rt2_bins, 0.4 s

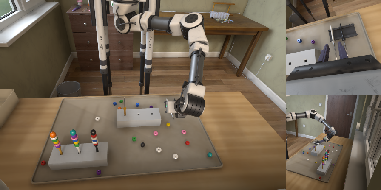R 638 194 836, -70 0 -71, 0 100 0, 28. Base. Camera 1180 -34 1366, -76 12 -63, 11 99 5

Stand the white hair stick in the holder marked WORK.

0 123 128 121 128 128 129 189 128 128 128
